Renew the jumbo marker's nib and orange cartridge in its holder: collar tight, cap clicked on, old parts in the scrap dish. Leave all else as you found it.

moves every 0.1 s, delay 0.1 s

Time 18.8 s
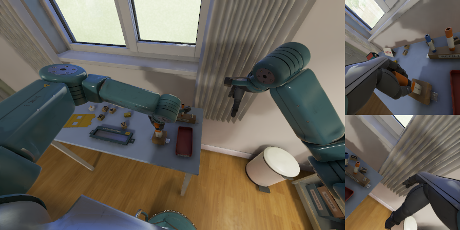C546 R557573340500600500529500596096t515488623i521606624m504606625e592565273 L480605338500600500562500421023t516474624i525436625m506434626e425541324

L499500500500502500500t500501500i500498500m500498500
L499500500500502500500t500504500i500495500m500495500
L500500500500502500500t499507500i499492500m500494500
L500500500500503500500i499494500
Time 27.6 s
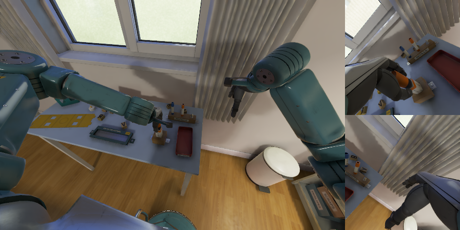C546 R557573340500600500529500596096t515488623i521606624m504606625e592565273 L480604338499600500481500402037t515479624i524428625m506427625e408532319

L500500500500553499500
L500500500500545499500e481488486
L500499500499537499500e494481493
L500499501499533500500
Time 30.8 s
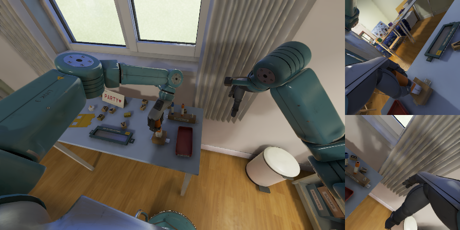C546 R557573340500600500529500596096t515488623i521606624m504606625e592565273 L480603338500600500552500586022t515470624i524434625m507433625e438536325

L499500499500462500500
L500500499500451500500
L500500500499446500500e461501494
L500499500499446500500
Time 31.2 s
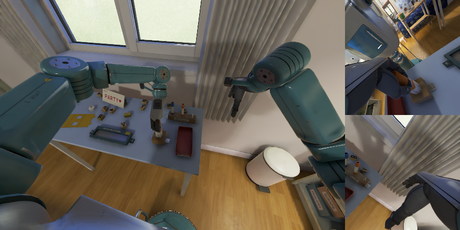C546 R557573340500600500529500596096t515488623i521606624m504606625e592565273 L480604338500600501494499600021t514471624i524435625m506434624e429537325

L500499500500446500500
L500500500500446500500e451495483
L500500500500446499500
L500499500500447499500e460488480
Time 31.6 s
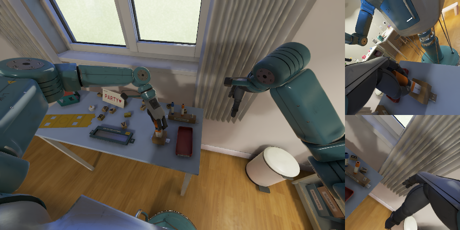C546 R557573340500600500529500596096t515488623i521606624m504606625e592565273 L480604338499600500425499566021t514470624i524435625m506434625e410536320

L500499501500451499500
L500500501500455500500
L501500501500460500500e488480490
L501499501500465500500
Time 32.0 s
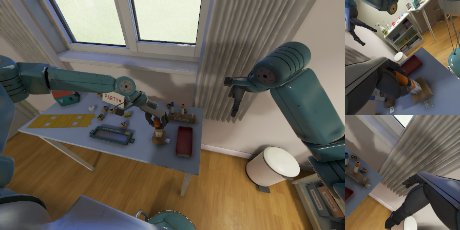C546 R557573340500600500529500596096t515488623i521606624m504606625e592565274 L480604338499600500400499503021t515470624i524435625m506434625e397531313

L500500500500469499500e494489494
L500500500500471499500e492507495
L500500500499468500500e490521496
L500500501500463500500e496526499
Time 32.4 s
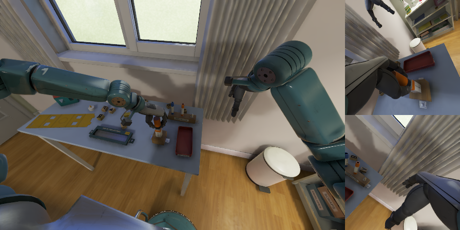C546 R557572340500600500529500596096t515488623i521606624m504606625e592565273 L480603337499600499411499454020t514470624i524435625m506434625e393529309

L500500501500459500500
L500500501501453500500
L500500502501448500500
L500499502501446500500e539506524
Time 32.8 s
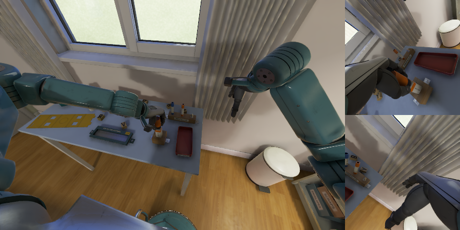C546 R557573340500600500529500596096t515488623i521606624m504606625e592565273 L480603337499600500450499413021t515470624i524435625m506434625e395535312

L500499502500445500500
L499499502500445500500
L499499501501447500500e548508516
L499500501501455501500e542495512
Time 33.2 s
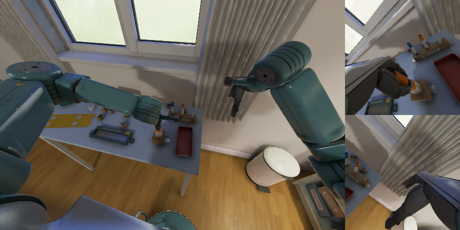C546 R557572340500600500529500596096t515488623i521606624m504606625e592565273 L480603337501600499526499404021t515470624i524435625m506435625e413538321

L499499501500466501500e533485507
L498497501500481501500
L498496501
hold
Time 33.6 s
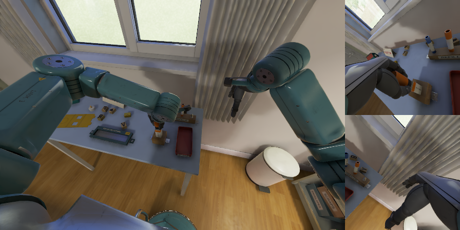C546 R557573340500600500529500596096t515488623i521606624m504606625e592565273 L480603338500600500563500422020t515470624i524435625m506435625e426536324

L499497501500500500500
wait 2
L499498501t501491498i499505499m500504499
L498499501500502500500t500499500i500500501m500501500
L498501501t500501500i500499500m500499500
L498502501500502500500t500501500i500498500m500498500
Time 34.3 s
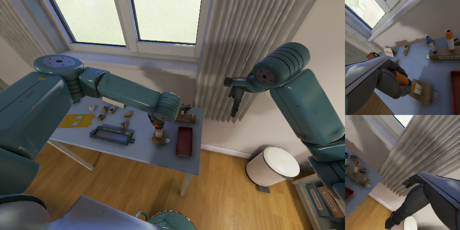C546 R557573340500600500529500596096t515488623i521606624m504606625e592565273 L480603338500600500562500422022t515472624i524434625m506434625e426536324

L499502501500502500500t500501499i500497499m500497499
L499501500500502500500t500501500i500497500m500497500
L500500500500502500500t499505500i500496500m500495500
L500500500500504500500t499505500i500496500e499495500
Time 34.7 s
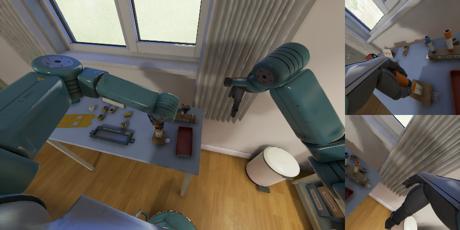C546 R557573340500600500529500596096t515488623i521606624m504606625e592565273 L480603338500600500560500420028t515475624i524432625m506432625e425536324

L500500500500513500500m501497500
L500500500500525500500t500501500
L500500500500538500500
L500500500500548500500e458489487
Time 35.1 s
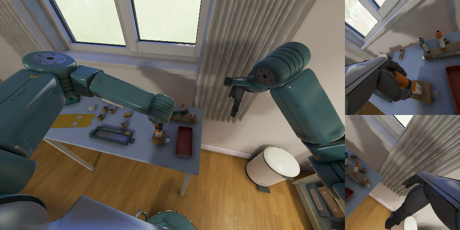C546 R557573340500600500529500596096t515488623i521606624m504606625e592565273 L480603338500600500544500410037t515479624i524428625m506428625e421534323

L500500500500552500500
L500500499499553500500
L499500499499554500500e458493476
L499500500500552499500
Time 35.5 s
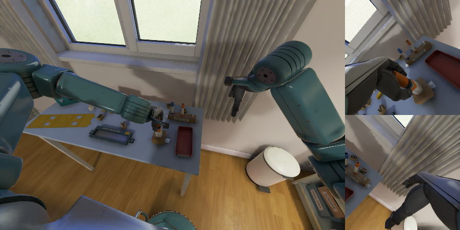C546 R557572340500600500529500596096t515488623i521606624m504606625e592565273 L480603338499600500473499404036t515479624i524428625m507427625e403531316

L500499500500545499500
L500500500499538499500e494483493
L500500501499534499500
L500499502500531500500
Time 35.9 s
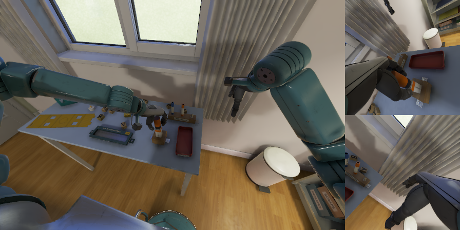C546 R557572340500600500529500596096t515488623i521606624m504606625e592565273 L479603337499600499419499442036t515479624i524428625m507427625e394526310

L500499502501528500500e504498502
L501500501501526500500e498517502
L500501500500526500500e496527502
L500500500499533500500e501532505
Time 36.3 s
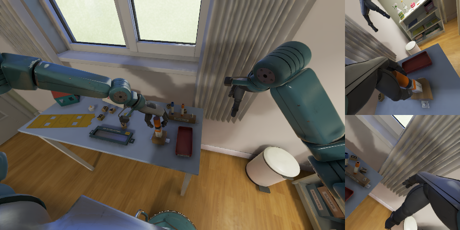C546 R557573340500600500529500596096t515488623i521606624m504606625e592565273 L480603338499600501402499480036t515479624i524428625m507427625e396525311

L500500499499542500500
L500500499500549499500
L501499500500552499500
L501500499500553500500e540508520
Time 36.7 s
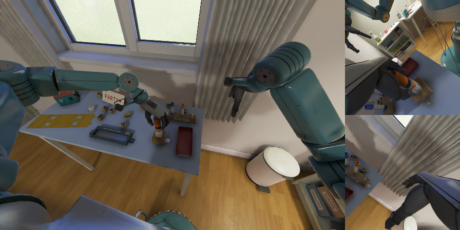C546 R557573340500600500529500596096t515488623i521606624m504606625e592565273 L479603338499600500407500536036t515479624i524428625m507427625e400536315

L500500499500554500500
L500500500500554500500e547501516
L500500500501554500500
L500501500501548501500e542495509
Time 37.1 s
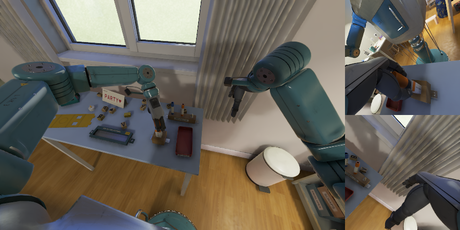C546 R557573340500600500529500596096t515488623i521606624m504606625e592565273 L480603338501600499459501591036t515479624i524428625m507427625e418539322

L499501500501539501500
L499500501501526501500
L500500501501512501500
hold
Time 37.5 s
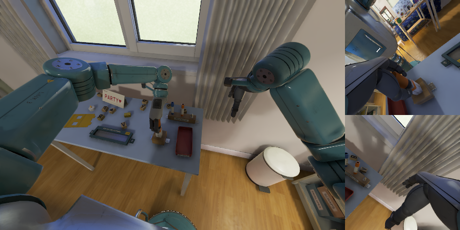C546 R557573340500600500529500596096t515488623i521606624m504606625e592565273 L480603338501600499515500599036t515479624i524428625m507427625e431538325

hold
hold
L500500500500499500500t500494500i499504500m500505500
L500500500500498500500t500489500i499510500m500510500
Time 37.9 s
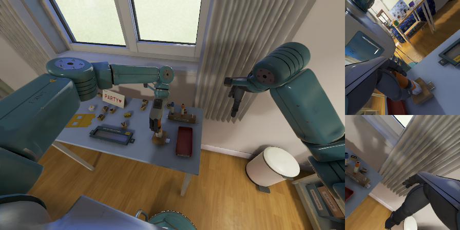C546 R557573340500600500529500596096t515488623i521606624m504606625e592565273 L480603338500600500517500598036t515479624i524428625m507428625e432538325

L500500500500498500500t500498500i500503500m500502500
L500500499500498500500t501495499i500501500m500501500
L500500499500498500500t501487496i499503499m499504498
L500500500500496500500t502480494i499508498m499508497
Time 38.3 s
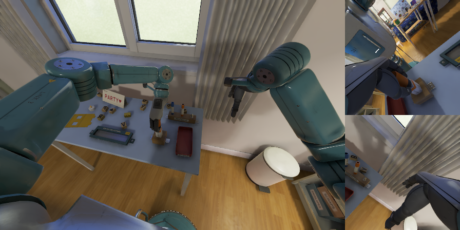C546 R557573340500600500529500596096t515488623i521606624m504606625e592565273 L480603338500600500515500599025t515473624i524433625m507433625e431538325

L500500500500487500500e491497499
L500499499500474500500t502482495i499508498m500508497
L500499499500460500500m500509497
L500500500500451500500t501485496i499507498m500507498e458499490
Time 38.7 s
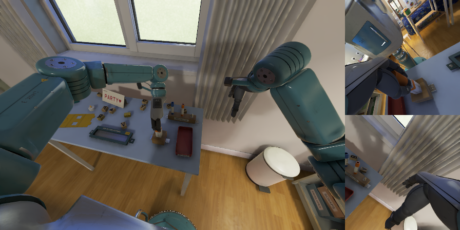C546 R557573340500600500529500596096t515488623i521606624m504606625e592565273 L480603338500600501488499599021t515470624i524434625m506434624e427537324

L500500500500446499500
L500499500500445499500t501483495i499508498m500508497e452494482
L500499500500445500500t501482494i498508498m500509497
L500499500500446500500t502481494i498509498m500510497e461488479
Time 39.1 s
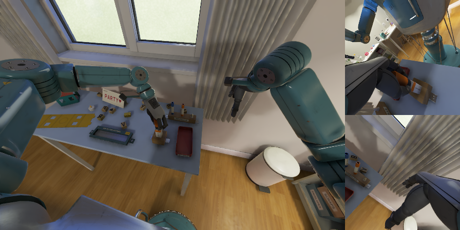C546 R557573340500600500529500596096t515488623i521606624m504606625e592565273 L480603338499600501421499562021t515470624i524435625m506434625e409536319

L500500500500452499500
L500499501500459499500e482481487
L500499501500463499500
L501499501500466499500
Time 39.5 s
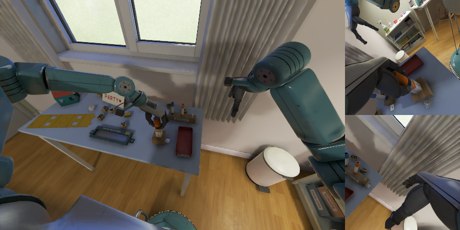C546 R557573340500600500529500596096t515488623i521606624m504606625e592565273 L479603338499600501400499499021t516470624i524434625m506434625e396530312

L501500500499468499500e495492495
L501500500499470500500e492508496
L500500500500468500500e493523497
L500500501500461500500e495532499
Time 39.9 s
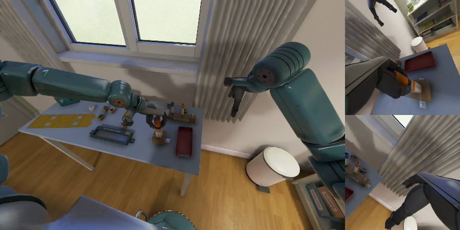C546 R557573340500600500529500596096t515488623i521606624m504606625e592565273 L480603337499600499411499455021t516470624i524435625m506434625e393527310

L500499501501455500500
L500499501501450500500t500482494
L501499502501447500500
L500499501501453500500
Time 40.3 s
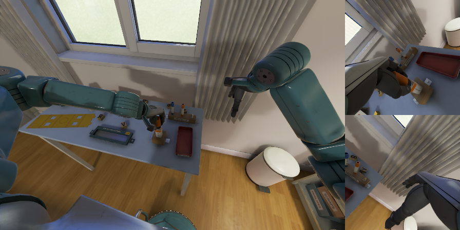C546 R557573340500600500529500596096t515488623i521606624m504606625e592565273 L480603337499600499457499410021t516470624i524435625m506434625e396537312

L499499501501464500500
L499498501500479500500
L500497501
hold
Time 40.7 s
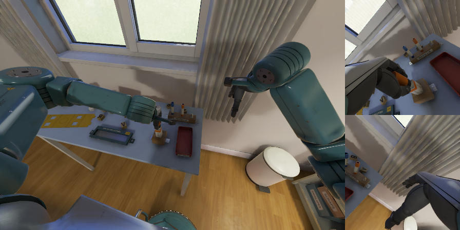C546 R557573340500600500529500596096t515488623i521606624m504606625e592565273 L480602338500600500500500400021t515470624i524435625m506434625e407541318

hold
hold
L499498500500503500500
L499495501500506500500e494494497
L499489501500511500500e489489495
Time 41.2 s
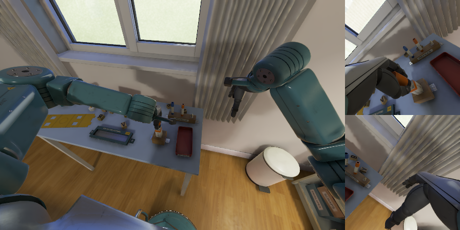C546 R557573340500600500529500596096t515488623i521606624m504606625e592565273 L480601338500600500499500400021t515470624i524435625m506434625e407540318

L500483500500516500500
L499479500500518500500
L499477500500519500500
L500477500500519500500
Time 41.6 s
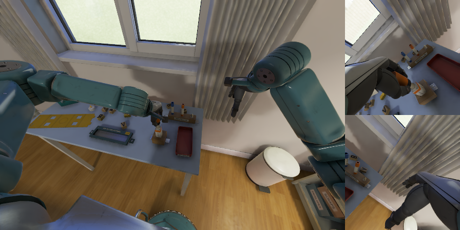C546 R557573340500600500529500596096t515488623i521606624m504606625e592565273 L480595338500600500478500402021t515470624i524435625m506434625e401535315

L500478498500519500500
L498483494500520500500
L497488488500520500500
L495495482500519500500
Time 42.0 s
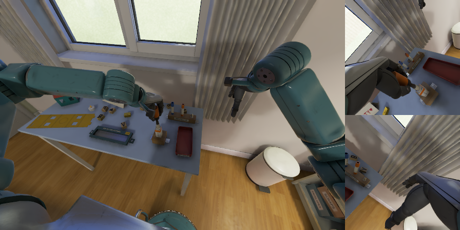C546 R557573340500600500529500596096t515488623i521606624m504606625e592565273 L479586337500600500452500413021t515470624i524435625m506434625e394532310

L494500478499519500500e483498485
L494503477499519500500
L494504478500519500500
L495508479500520500500
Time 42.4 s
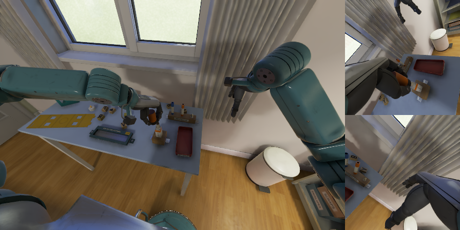C546 R557573340500600500529500596096t515488623i521606624m504606625e592565273 L477585328500600500429500430021t515470624i524435625m506434625e387532304

L495512481499520500500
L496517484499519500500
L497522488500519500500
L498529492500520500500
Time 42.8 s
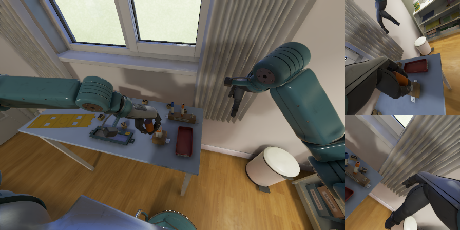C546 R557573340500600500529500596096t515488623i521606624m504606625e592565273 L475590320500600500412500453021t515470624i524435625m506434625e382534300

L498535496500519500500
L499539499500519500500
L500540500500520500500e509508510
L500541500500520500500
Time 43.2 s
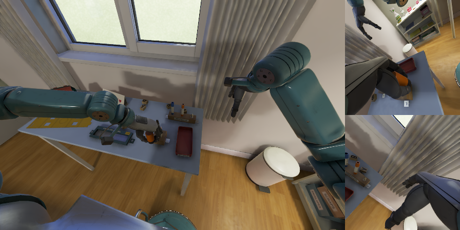C546 R557573340500600500529500596096t515488623i521606624m504606625e592565273 L474604318500600500402500479021t515470624i524435625m506434625e382539300

L500541500500519500500
L500538500500518500500
L500533501501516500500
L500526500501510500500
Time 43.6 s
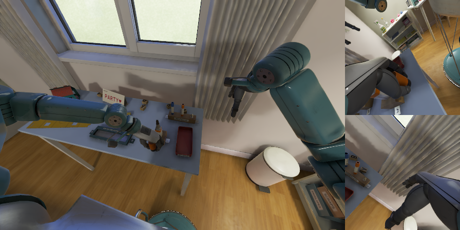C546 R557573340500600500529500596096t515488623i521606624m504606625e592565273 L474621318500600499400500507021t515470624i524435625m506434625e388544305

L500519500500505500500
L500512500
L500506500
L500502500
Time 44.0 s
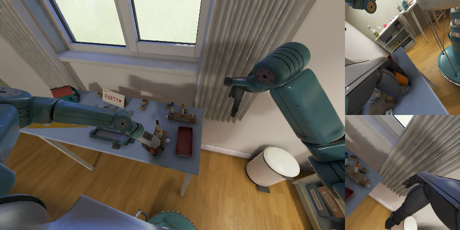C546 R557573340500600500529500596096t515488623i521606624m504606625e592565273 L474630318500600500401500517021t515470624i524435625m506434625e391548307

hold
hold
hold
Le496510495
Le493518490
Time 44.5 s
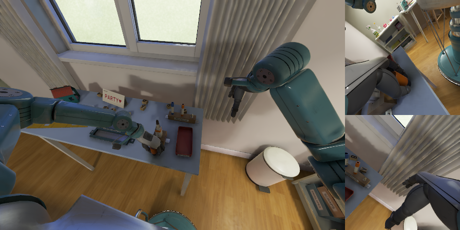C546 R557573340500600500529500596096t515488623i521606624m504606625e592565273 L474630318500600500401500517021t515470624i524435625m506434625e391548308

Le493520489
Le495519489
Le496520489
Le496520488
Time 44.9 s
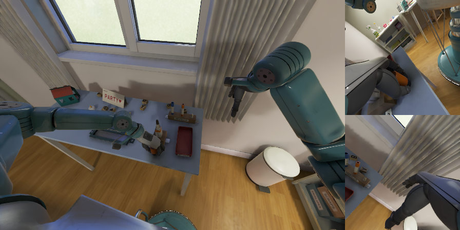C546 R557573340500600500529500596096t515488623i521606624m504606625e592565273 L474630318500600500401500517021t514470624i524435625m506434625e389556303

Le497520488
Le498519488
Le499520488
Lt503482495i498510497m500511496e500521488
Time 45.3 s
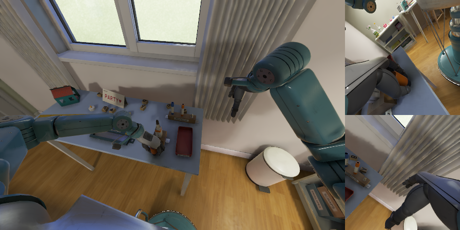C546 R557573340500600500529500596096t515488623i521606624m504606625e592565273 L474630318500600500401500517020t514470624i524435625m506434625e387564299

Le501522487
Le503523486
Le504524485
Le506525484
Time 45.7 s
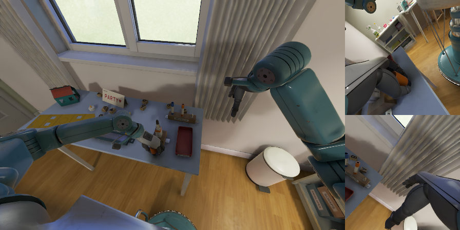C546 R557573340500600500529500596096t515488623i521606624m504606625e592565273 L474630318500600500401500517021t515470624i523435625m506434625e388573293

Le508526483
Le511527482
Le514528481
Lt501489497i499506498m500506497e513524483
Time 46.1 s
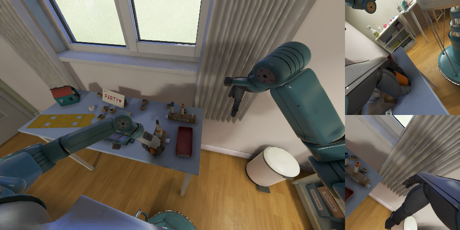C546 R557573340500600500529500596096t515488623i521606624m504606625e592565273 L474630318500600500401500517021t515470624i523435625m506434625e391583287

Lt500498500i500501500m500501500
Lt500501500i500499500m500499500
Lt500501500i500498500m500499500
Lt500502500i500498500m500498500
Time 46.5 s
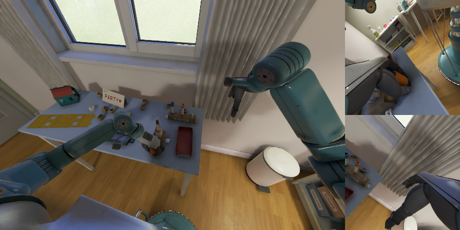C546 R557573340500600500529500596096t515488623i521606624m504606625e592565273 L474630318500600500401500517024t515472624i524434625m506433625e395589283

Lt500502500i500497500m500498500
Lt500508500i500493500m500492500
Li500494500m500494500
Lt500505500
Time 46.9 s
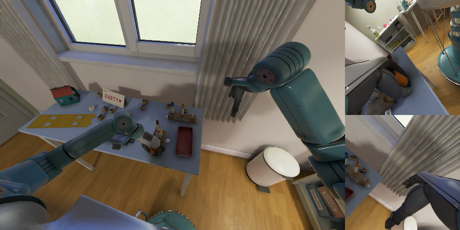C546 R557573340500600500529500596096t515488623i521606624m504606625e592565273 L474631318500600500401500517037t515479624i524427625m506426625e395589283

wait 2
L500499500
hold
L500499500
L500496500
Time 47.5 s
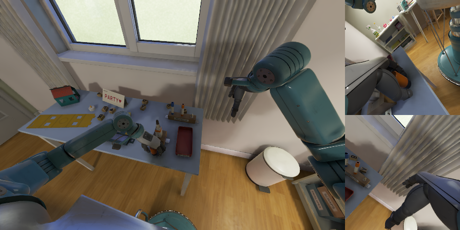C546 R557573340500600500529500596096t515488623i521606624m504606625e592565273 L474630318500600500401500517039t515480624i524426625m507425625e395589283

L500491500
L500481500
L500466500
L499454500502501499500
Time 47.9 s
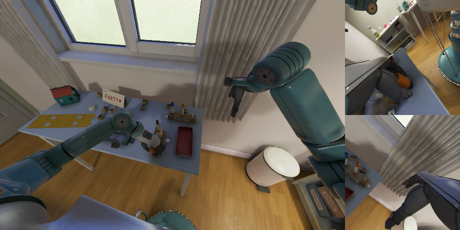C546 R557573340500600500529500596096t515488623i521606624m504606625e592565273 L474624318500600500401500517039t515480624i524426625m507425625e394587285

L499448499507502497500
L499448498511503495500e492487507
L499450498514505494500
L499457499515505493500
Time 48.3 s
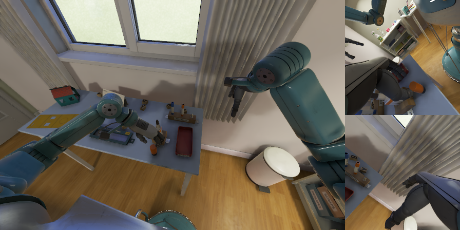C546 R557573340500600500529500596096t515488623i521606624m504606625e592565273 L474605318504599509402502519039t515480624i524426625m507425625e392582288

L499466500517505493500
L498476502517506493500
L498485504517506493500
L498492506517506492500
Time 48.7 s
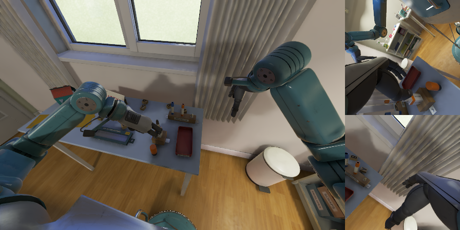C546 R557573340500600500529500596096t515488623i521606624m504606625e592565273 L474590319515593532404506528039t515480624i524426625m507425625e387577287

L497496507518506492500e489504476
L497499507518505493500
L498502508517505493500
L498504508517505492500
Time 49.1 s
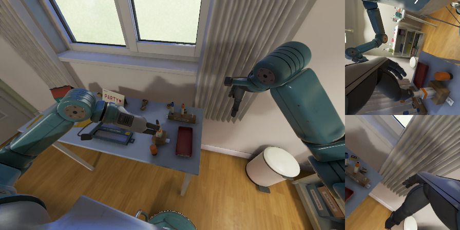C546 R557573340500600500529500596096t515488623i521606624m504606625e592565273 L473587322529580553408508538039t515480624i524426625m507425625e382578278

L497505508517505492500
L498507508517505493500
L499510509518506493500
L500513509518506493500
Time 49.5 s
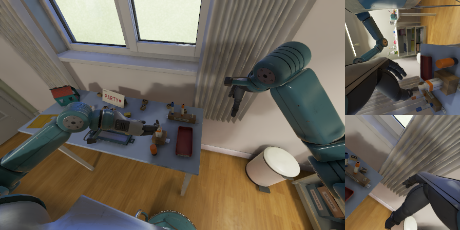C546 R557573340500600500529500596096t515488623i521606624m504606625e592565273 L473588326542561567412508547039t515480624i524426625m507425625e380582266

L501516508518505493500
L502520507518505493500e515520476
L503524507517506493500e520522478
L505524509515505494500e522521486
